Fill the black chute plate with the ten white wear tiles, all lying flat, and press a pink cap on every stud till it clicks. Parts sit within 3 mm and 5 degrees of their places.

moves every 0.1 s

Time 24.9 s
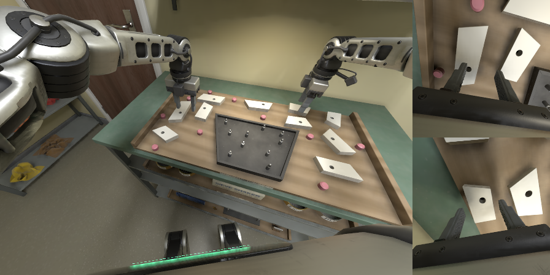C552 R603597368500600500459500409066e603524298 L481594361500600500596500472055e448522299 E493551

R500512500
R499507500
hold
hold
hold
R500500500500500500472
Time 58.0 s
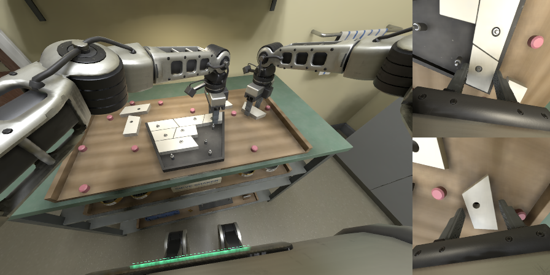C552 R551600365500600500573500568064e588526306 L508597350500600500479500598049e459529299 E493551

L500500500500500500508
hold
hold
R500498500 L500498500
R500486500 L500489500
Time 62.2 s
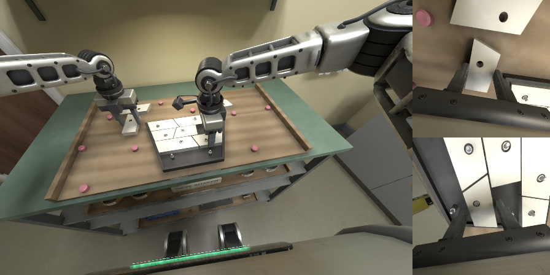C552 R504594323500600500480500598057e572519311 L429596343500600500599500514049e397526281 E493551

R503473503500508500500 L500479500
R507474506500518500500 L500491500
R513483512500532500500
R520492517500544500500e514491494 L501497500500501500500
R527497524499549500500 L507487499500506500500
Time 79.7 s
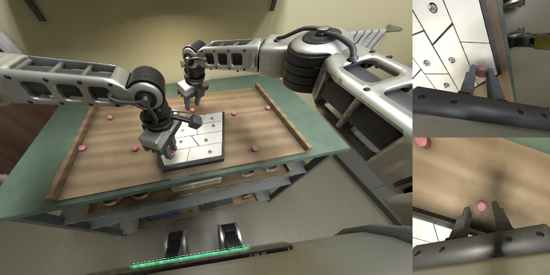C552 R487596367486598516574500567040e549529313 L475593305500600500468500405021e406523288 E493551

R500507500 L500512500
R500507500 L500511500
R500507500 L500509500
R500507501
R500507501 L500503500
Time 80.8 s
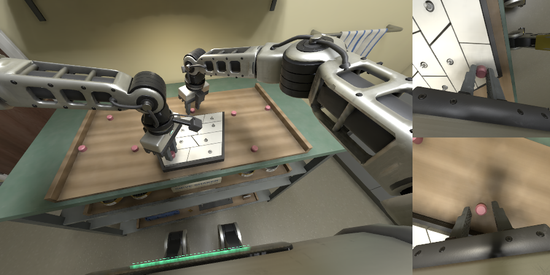C552 R487601367486598516574500567040e548531313 L475594305500600500469500405021e406524288 E493551

hold
hold
hold
R500493500 L500495500
R500480500 L500485500
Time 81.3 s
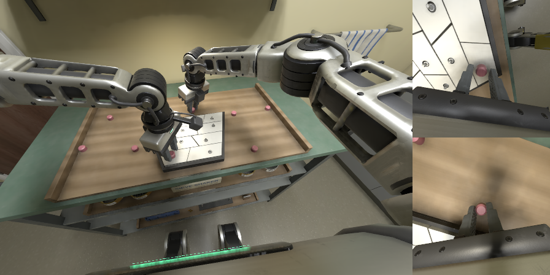C552 R487599367486598516574500567021e548531313 L475592305499600500469500405031e407523288 E493551

R505469495 L494481501500502500500
R515466486 L484485504500505500500
R527475475 L471492510500508500510
R538489466499501500500e553479494 L456498514500512500500
R539500464e550485491 L446504517500515500500
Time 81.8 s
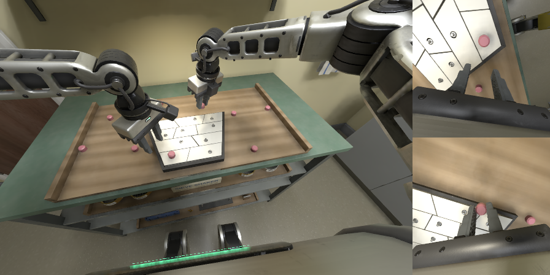C552 R500587355486598516575500566021e566519312 L459587310500600500455500411041e397521281 E493551

R532504469e540490490 L443509518500516500500
R521504480e525496493 L450514515499514500500
R510502492 L463518511500510500500
L478515507500506500500
R500501499 L491508503
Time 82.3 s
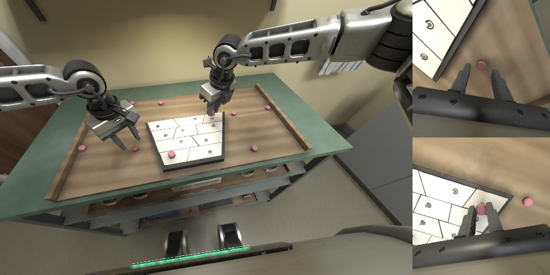C552 R507588348486598515575500566021e578517309 L439594316501600500439500421041e386526269 E493551

L499502501500501501500
hold
hold
hold
R500506501 L500503500
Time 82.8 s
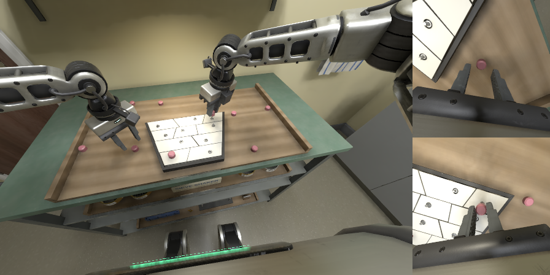C552 R507588348486598515575500566021e578517309 L439594317500600500438500421041e386526270 E493551

R500511501 L501506500501500500500
R500513500 L501508499
R500512500 L500508499
R499511501 L500507500
R499511501 L500507501
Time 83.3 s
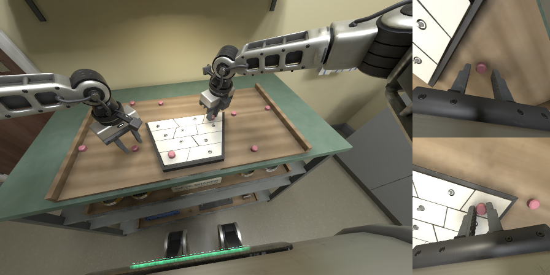C552 R507594349486598516575500566021e577520310 L440598317500600501438500421041e386528270 E493551

R500510501 L500507501
R500509501 L500507501
R501505500 L500507501
R501500500 L499505501
R501499500
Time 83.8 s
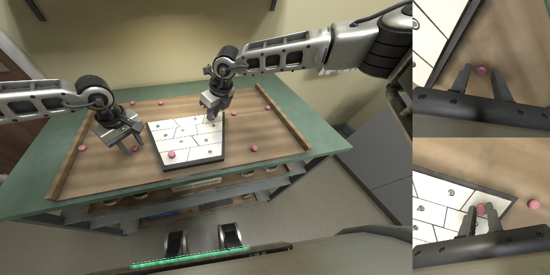C552 R507594348486598516575500566021e577520310 L440601316500600500438500421041e387529270 E493551

L500500500
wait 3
R500498500
hold
hold
R501498500500500500510 L500500500500500500472
hold
hold
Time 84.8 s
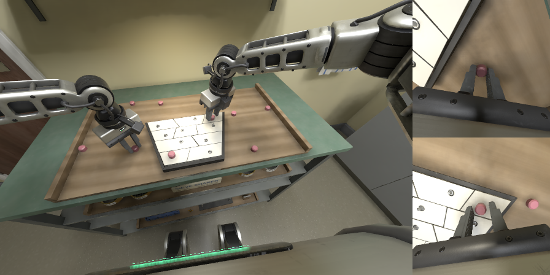C552 R507593349486598516575500566031e577520310 L440601316500600500438500421021e387529270 E493551

hold
R499496500 L500493500e499494499
R500486500 L500480500e498488497
R507483503499500499500 L507471503500499500500
R519488510497500497500 L519468507499498500500
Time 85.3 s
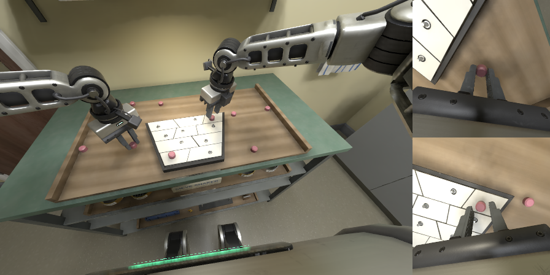C552 R508589349487598515575500567031e578518310 L441595317500600501439500421021e387526271 E493551

R532495520494500495509 L535474514499497500500
R545506526491500493500 L548489518500496500500
R546515527491500493500 L550500518500496500500
R538519522493499494500 L541504515500496500500e533499526
R524515513496499495500 L526503510
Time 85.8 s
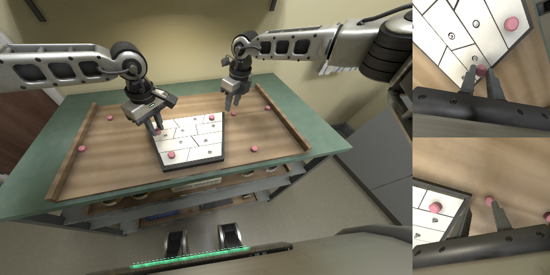C552 R529592361498600501574501567040e579522310 L463588325499600499444499417021e403523286 E493551

R510507505 L511501505
R502501502
hold
hold
R499503500 L500505500
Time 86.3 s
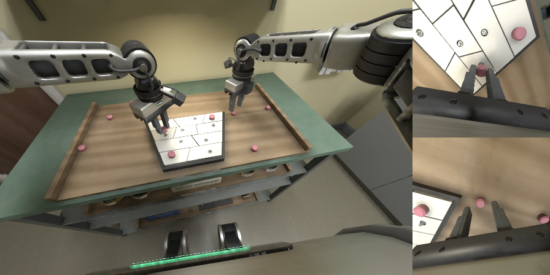C552 R532594363500600500574500567040e579523310 L466588327500600500445500417021e406522288 E493551

R499507500 L499510499
R499509500 L499512500501500500500
R500508500 L500512500
R500507500 L500512500
R500507500 L500511500
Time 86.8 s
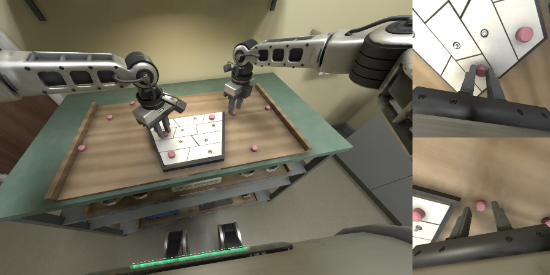C552 R531598363500600500574500567040e578525310 L466594327500600501445501417021e406525288 E493551

R500507500 L500509500
R500507500
R500507501 L500505500
R500506501 L500500500
L500499500
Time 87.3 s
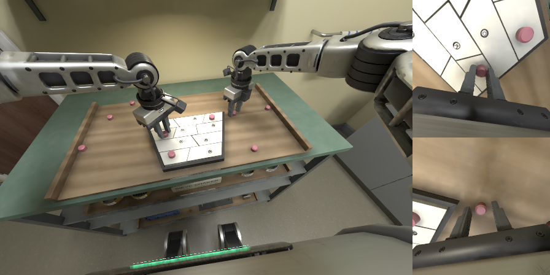C552 R531601362500600500574500567040e578527311 L466594326500600501445501417021e406525288 E493551

hold
hold
hold
R500500500500500500473 L500499500500500500510
L500499500500500500509
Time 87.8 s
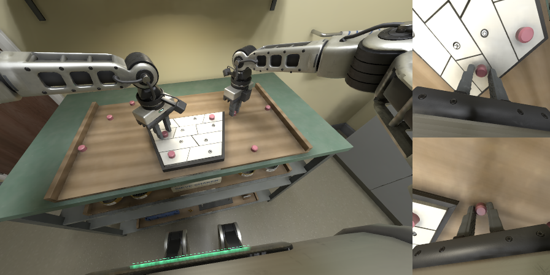C552 R531601362500600500574500567020e578527311 L466593326500600501445501417031e406525288 E493551

hold
hold
R500498500 L500499500
R500487500500500500492 L500490500
R499474499e502483498 L499481500500499500500
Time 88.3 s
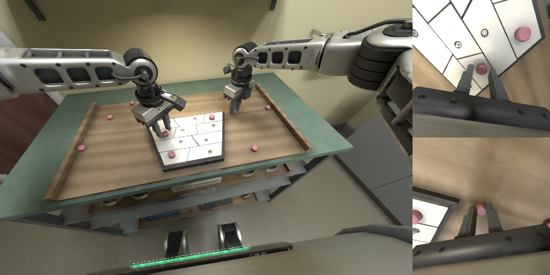C552 R531597362500600500574500567020e578526310 L465590326500600501445501417030e406524287 E493551

R493467493 L493482499500497500500
R486469485 L485489498499493500510
R475481474 L471496496499488500500
R467493466 L458498494500484500500
R463500462 L445500492500483500500
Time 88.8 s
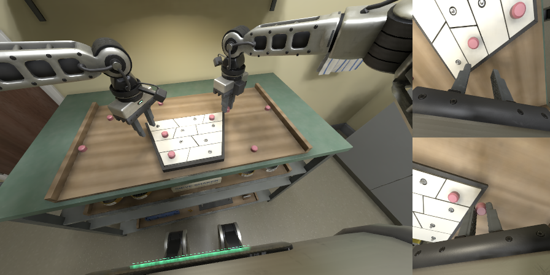C552 R519587350500600501574499567020e578517309 L450586324500600500463500407040e397522281 E493551

R464502463499501500500 L437500492500482500500e464501462
R472503471 L434500491500482500500e467500459
R481503480 L434501491500482500500
R491502490 L434501491499482500500
R497501497 L435502491499482501500
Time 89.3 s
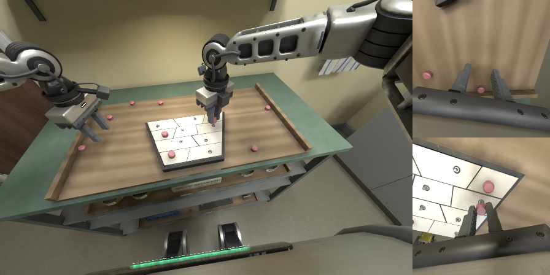C552 R508588338500600500575500566020e573516311 L414587319501600500497500400040e380524259 E493551

L442506492500483501500
L452511493500484500500
L466516495500487500500
L479518498500491501500
L491512499500495501500
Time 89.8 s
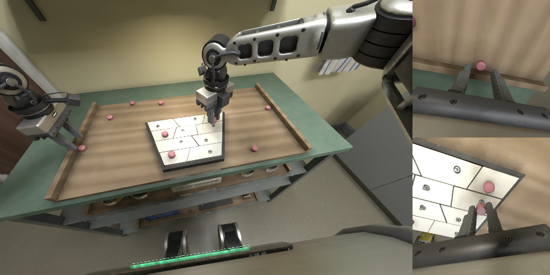C552 R508588338500600500575500566020e572516311 L395594316500600500520500402040e375528248 E493551

hold
L500500500
hold
R500501500
R500505500501500500500 L501503500
R500510501 L502506500
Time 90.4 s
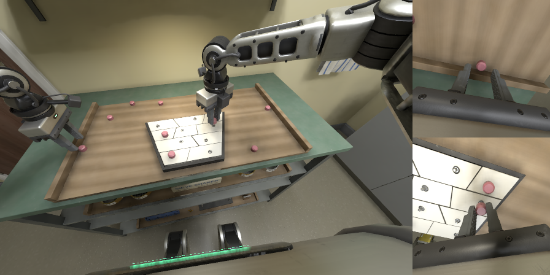C552 R508590339500600500575500566020e572516311 L395595316500600500521500402040e375528248 E493551

R499513500 L501508500
R499512500 L500508500
R500511500 L500507500
R500511500 L500507500
R500510500 L500507500e501499502
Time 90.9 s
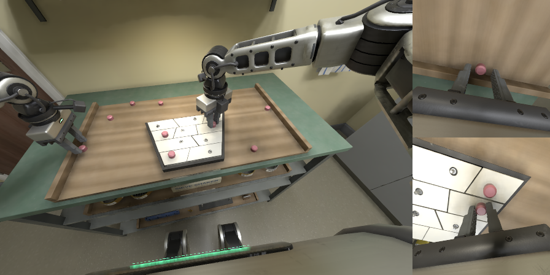C552 R508594339500600501575499566020e572519312 L395599317500600500521500402040e375529249 E493551

R500509500 L500507501e501499503
R500505500 L500506501e500501500
R500500500 L500506500e500502500
R500499500 Le500500500
hold
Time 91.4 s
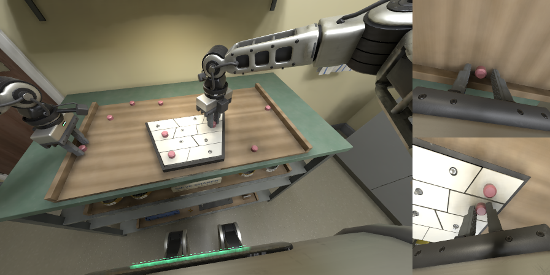C552 R508594339500600501575499566020e572519311 L395601316500600500521500402040e376529249 E493551

hold
R500499500
R500499500500500500510 L500500500500500500473
hold
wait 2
R500499500 L500498501
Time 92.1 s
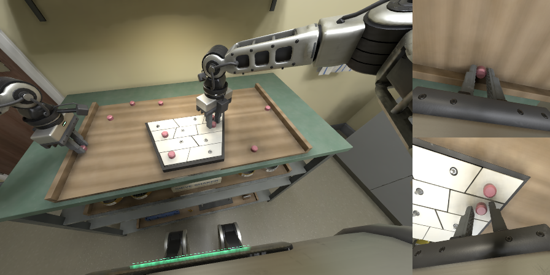C552 R508594339500600501575499566030e572519311 L395601316500600500521500402021e376529249 E493551

R500490500 L500487501500500500491
R501482500500499500500 L500474500
R506482503500496500500 L505468499
R513488507500491500510 L514469501
R526495513500484500500 L527481502
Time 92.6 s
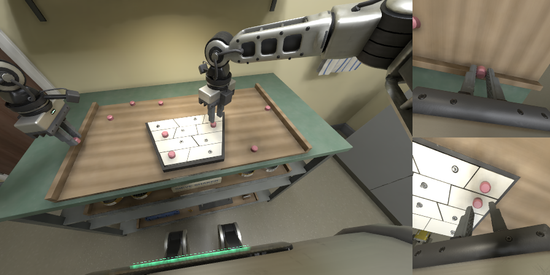C552 R511587340500600501570499571038e575516310 L398589317500600500521500402020e376526248 E493551

R538499520500479500500 L541493502
R548500526499477500500e528504491 L554500502e511494524
R555500529500476500500e528504490 L564501502e515492531
R558500531500476500500e526506490 L569500502e520493536
R559501531500476500500e521507491 L571500502e525496541
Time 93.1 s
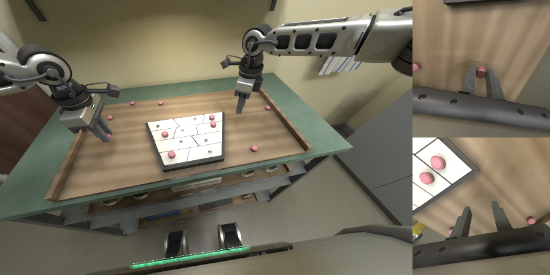C552 R537586354500600500535500594040e589518305 L427587318499600500521500402020e382523263 E493551

R558501531500475500500 L571500502e530497542
R557502530500475499500 L571500502500501499500e536495542
R551506527501476499500 L570500503e542495541
R542511522501477500500 L566500503
R530516516500481500500 L558501502
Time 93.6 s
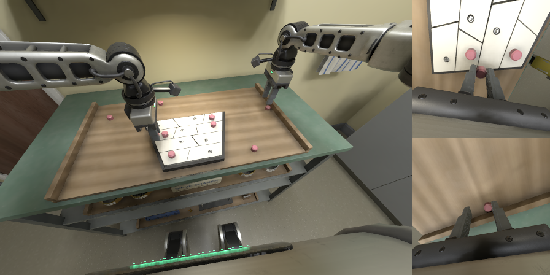C552 R566589369499600500491500600040e594523303 L466587319499600500520500402020e403520285 E493551

R518518509500487499500 L547502502
R507512504 L531503501
R502503502501498500500 L519503500
L508501501
L502500501
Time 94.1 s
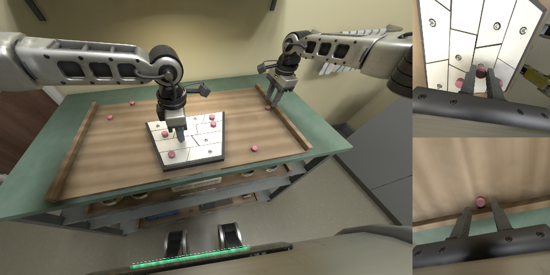C552 R571594372500600500479500598040e593527304 L481588320500600500520500402020e415521293 E493551

L500500500
hold
R500501499 L500501500
R499504499 L499505500
R499507499499500499500 L499510500
R499508500 L500512500499500501500
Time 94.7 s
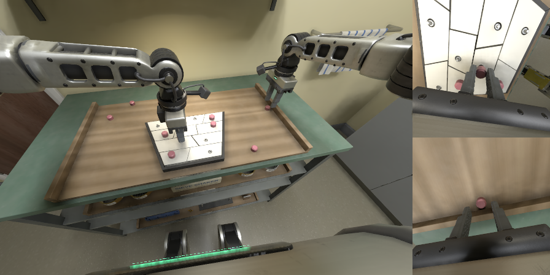C552 R570595371500600500479500598040e593527304 L481590320500600500520500402020e415523293 E493551

R499507500 L500512500
R500507500 L500512500
R500507500 L500511500
R500508500 L500509500
R500508501
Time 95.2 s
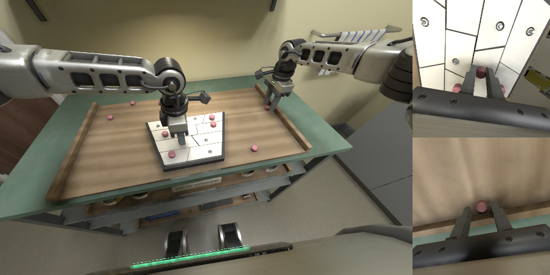C552 R570599371501600500479500598040e592529305 L481594320499600500520500402020e416525294 E493551

R500507501 L500504500
R500505501 L500499500
hold
L500498500
hold
hold
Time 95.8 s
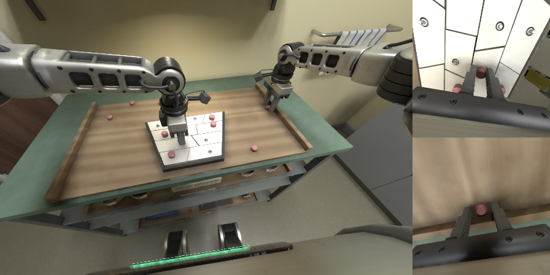C552 R570601371501600500479501598040e592530305 L481594320499600499520500402020e416524293 E493551

R500500500500500500473 L500498500500500500510
hold
hold
hold
R500493500 L500495500
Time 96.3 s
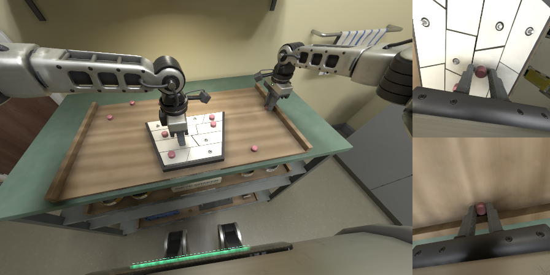C552 R570601371501600500479501598021e592530305 L481593320499600499520500402030e416524293 E493551

R500480500501500501500 L500486500
R498470498 L497482501500499500500
R493467495 L491485504500497500500
R484474489 L481492508500495500510
R473487481 L469497514500492500500e480496489
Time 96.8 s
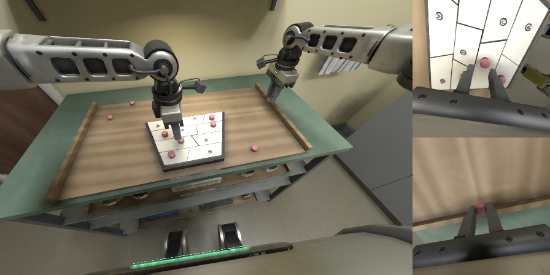C552 R567588369500600501479499598021e595523303 L477586321499600499524500403032e413521291 E493551

R462497472 L456500520500490500500e474498485
R452501465 L445500525500490500500e471501482
R446501461 L437501528500490500500e472504481
R444500459499500500500e489491505 L434501529500490500500e476504482
R443500459e483490508 L434500529500490500500
